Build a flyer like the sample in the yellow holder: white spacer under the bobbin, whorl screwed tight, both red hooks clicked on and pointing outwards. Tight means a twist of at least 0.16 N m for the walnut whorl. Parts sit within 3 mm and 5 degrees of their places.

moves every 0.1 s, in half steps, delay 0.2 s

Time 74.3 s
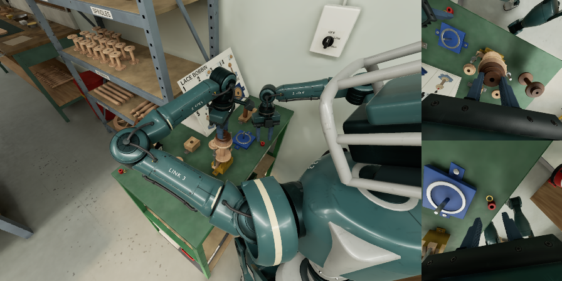C548 R555666398502597474600500509043e621594385 L506629371500600500446500416032e452587321

L500502500500618500500
L500502500500616500500
L500502500500592500500
L500502500501562499500e500500497
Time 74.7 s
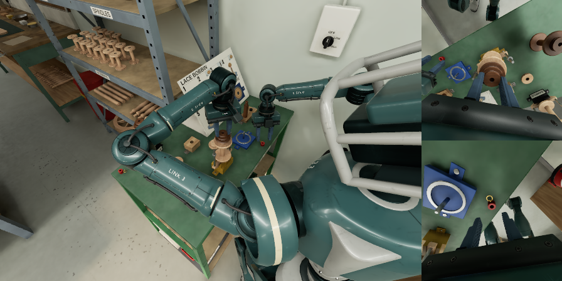C548 R555666398502597474600500509043e621594385 L506629372500600500401500488032e451589322

L500502500501532499500
L500502500500512500500
hold
hold
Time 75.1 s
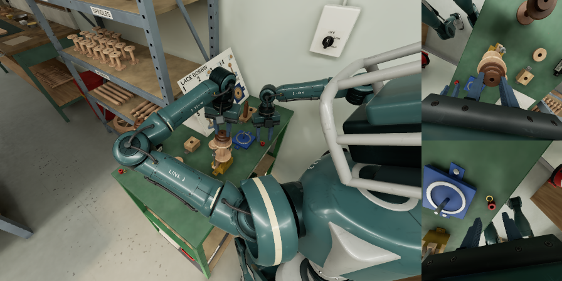C548 R555666398502597474600500509043e621594385 L506629372501600500407501537032e451590322

L499502499500500500516
hold
hold
hold
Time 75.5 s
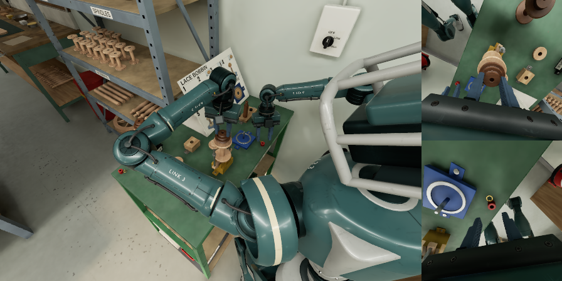C548 R555666398502597474600500509043e621594385 L506629372501600500408501538036e451590322

L500502500500494500500
L500502500501470499500
L500502500500442500500
L500502500499414499500
